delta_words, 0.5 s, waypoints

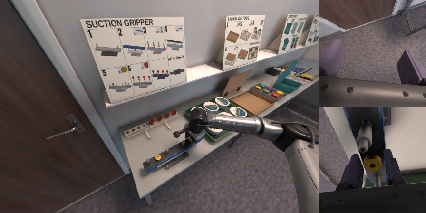R 175 536 325, 0 100 0, -49 0 87, 37. L -472 265 -147, -21 79 58, 97 22 6, 94. Base. Head -24 42. Camera 635, 0 67 75, 100 0 0

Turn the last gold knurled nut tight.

R right 0 ccw 68 L right 0 B500500500 E500500
